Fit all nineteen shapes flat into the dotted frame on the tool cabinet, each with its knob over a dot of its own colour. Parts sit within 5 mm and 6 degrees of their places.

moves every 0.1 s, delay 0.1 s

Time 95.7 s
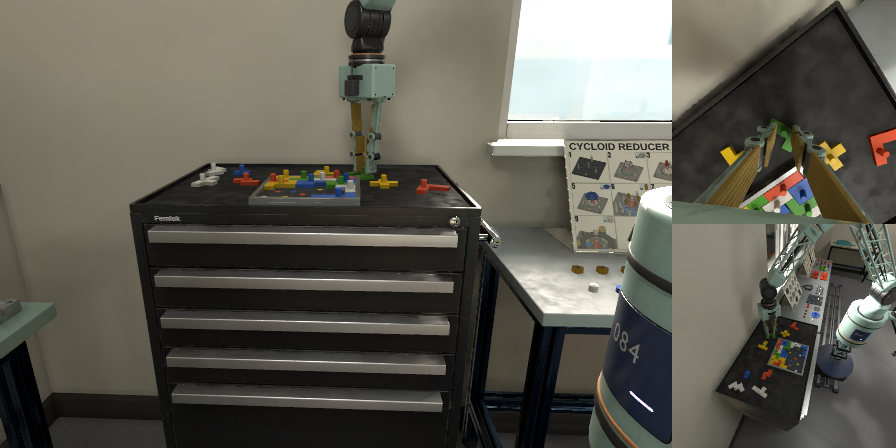C518 R521551528500600500567500426027e557379457

hold
hold
hold
hold
R500490500
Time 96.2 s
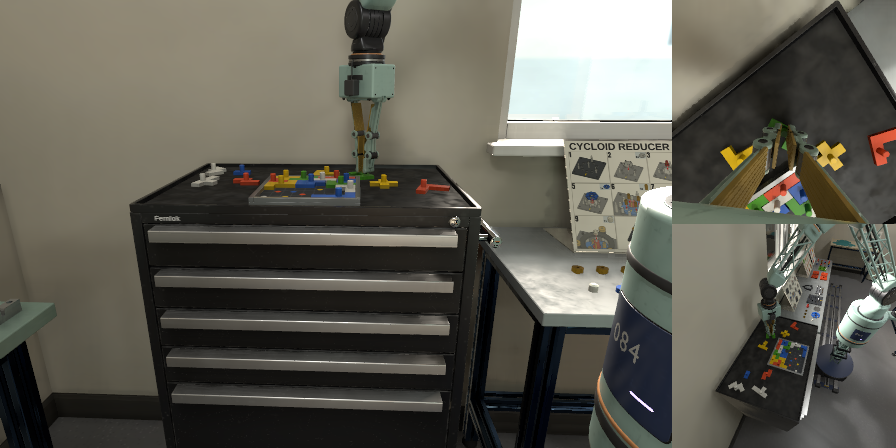C518 R521551528500600500567500426011e557379457

R500479499
R498473493500501500500
R495476484500503500500
R491485471499507500500
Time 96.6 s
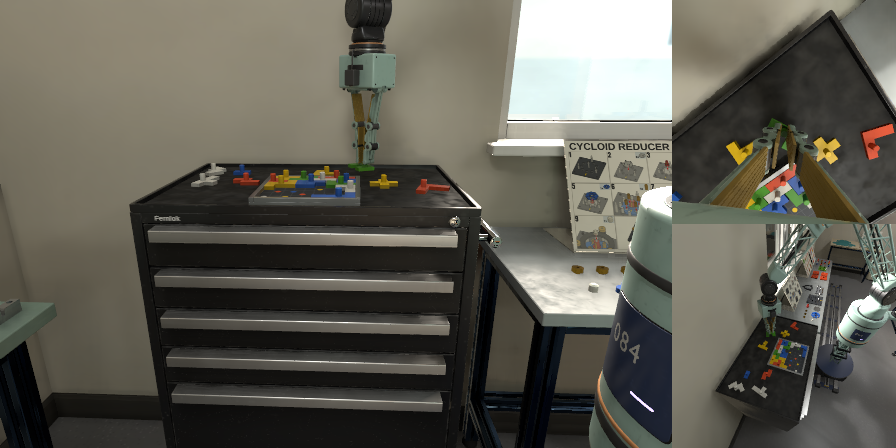C518 R521544527500600500567500426011e559375454

R488491459499510500500
R484497450499511500500
R482498444499512499500
R482499443499513499500
